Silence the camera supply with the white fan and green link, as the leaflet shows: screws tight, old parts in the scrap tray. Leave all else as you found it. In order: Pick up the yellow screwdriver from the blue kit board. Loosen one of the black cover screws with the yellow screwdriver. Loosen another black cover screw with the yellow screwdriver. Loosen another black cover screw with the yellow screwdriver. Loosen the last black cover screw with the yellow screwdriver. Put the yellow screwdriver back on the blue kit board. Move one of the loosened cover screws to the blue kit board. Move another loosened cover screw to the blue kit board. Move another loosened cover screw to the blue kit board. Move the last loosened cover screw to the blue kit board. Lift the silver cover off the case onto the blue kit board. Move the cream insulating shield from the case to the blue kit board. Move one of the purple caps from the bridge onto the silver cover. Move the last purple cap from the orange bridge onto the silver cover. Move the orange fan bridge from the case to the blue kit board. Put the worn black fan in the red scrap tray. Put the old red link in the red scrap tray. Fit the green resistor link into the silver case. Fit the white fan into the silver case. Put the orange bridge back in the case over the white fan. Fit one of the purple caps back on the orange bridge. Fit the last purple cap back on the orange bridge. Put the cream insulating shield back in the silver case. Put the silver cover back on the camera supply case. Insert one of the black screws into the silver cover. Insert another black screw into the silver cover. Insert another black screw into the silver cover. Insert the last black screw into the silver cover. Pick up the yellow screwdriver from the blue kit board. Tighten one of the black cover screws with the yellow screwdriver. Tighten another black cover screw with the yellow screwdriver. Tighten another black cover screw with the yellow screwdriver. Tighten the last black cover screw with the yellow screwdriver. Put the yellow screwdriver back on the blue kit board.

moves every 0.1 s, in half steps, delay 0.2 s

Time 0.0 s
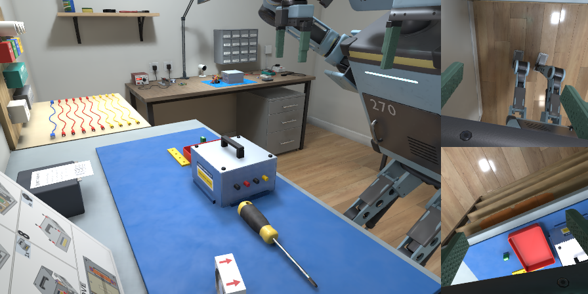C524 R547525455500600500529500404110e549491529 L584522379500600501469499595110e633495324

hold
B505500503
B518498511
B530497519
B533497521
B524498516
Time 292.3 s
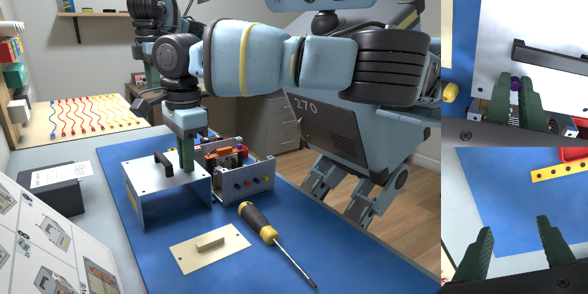C524 R451545456500600500548500412049e472512527 L482569379500600500451500587011e555517351

L504456511
L512450526
L523468557
L533498583e499484508
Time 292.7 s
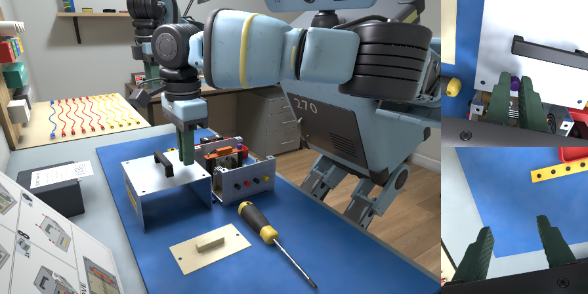C524 R451545456500600500548500412049e472512527 L482564379500600500451500587011e555514352

L534516585
L530524572
L520522550
L511514528
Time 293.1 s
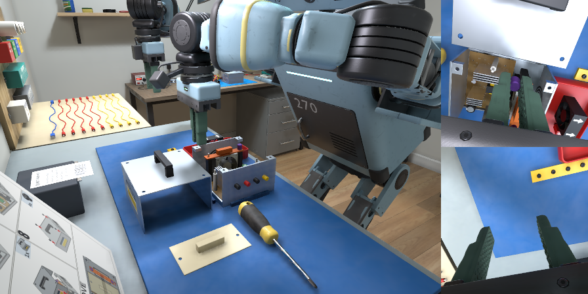C524 R451545456500600500548500412049e472511527 L489561395499600499451500587011e554511354

L504506513
L501502504
hold
hold
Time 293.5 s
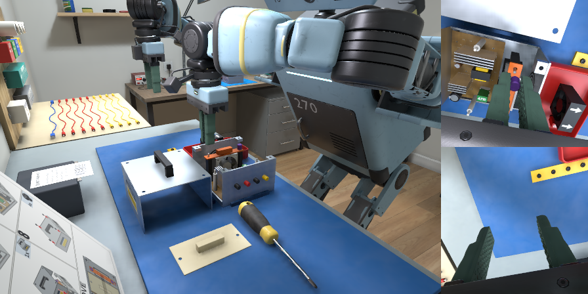C524 R451545456500600500548500412049e472512527 L492564402500600500451500587011e553512355

L500512500
L502524500
L502530500
L500530500
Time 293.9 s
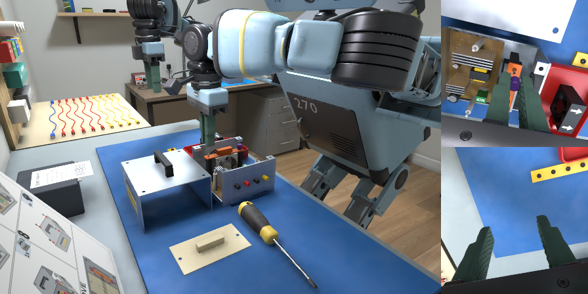C524 R451545456500600500548500412049e472511527 L492566403500600500451500587011e553512355

L500526500
L500520500
L500512500
hold
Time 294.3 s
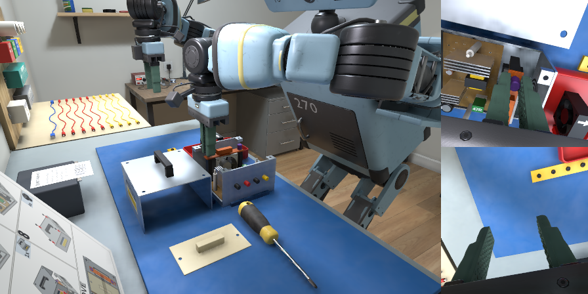C524 R451545456500600500548500412049e472512527 L492572403500600500451500587011e552515354

hold
L500510500
L500518500
L500526500
L500532500
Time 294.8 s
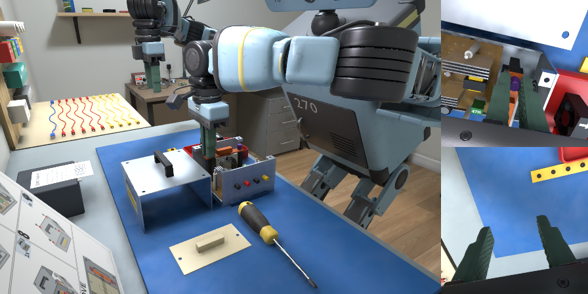C524 R452545456500600500548500412049e472511527 L492573403499600500451500587011e552516354

L500532502
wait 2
L500522502
L500514502
L500504502
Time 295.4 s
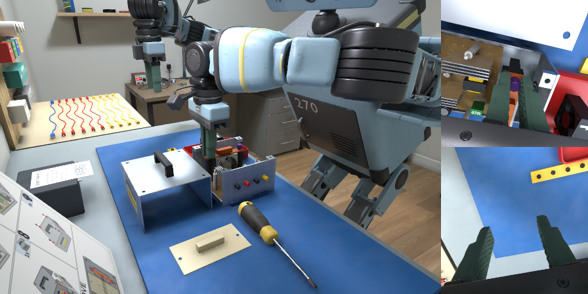C524 R452545456499600500548500412049e472512527 L492573403499600500451500587011e552517354

L500498502e504492499
L500496502
hold
hold
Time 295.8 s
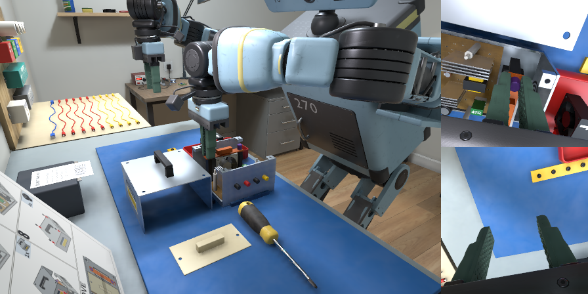C524 R451545456500600500548500412049e472512527 L492573403500600500451500587011e552516354

hold
L500496502502500500510
hold
hold
hold
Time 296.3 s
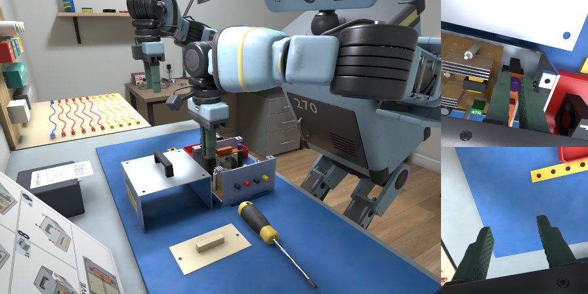C524 R451545456500600500548500412049e472511527 L492573403500600500451500587012e552516354

L500494498
L500482498
L501464496500500500517
L502446490
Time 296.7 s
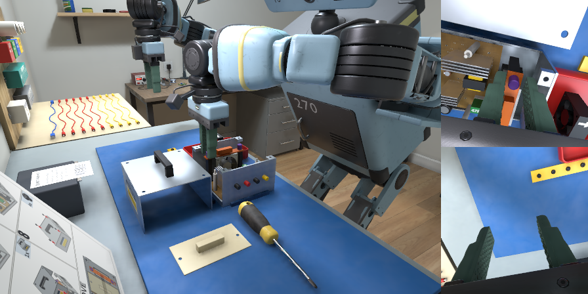C524 R451545456500600500548500412049e472512527 L492572403500600501451499587021e553515354

L501440470
L506456438
L509476412
L509498396e545504459
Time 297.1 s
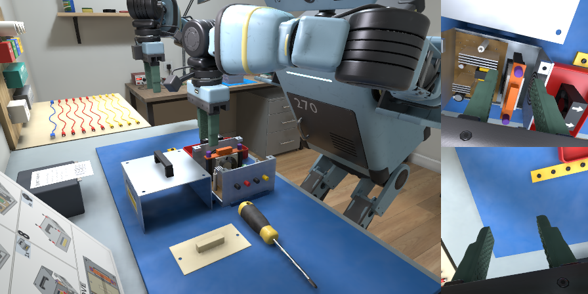C524 R451545456500600500548500412049e472512527 L492562399499600501451499587038e555511353

L510514390e547508459
L510524390
L510536394
L509546396
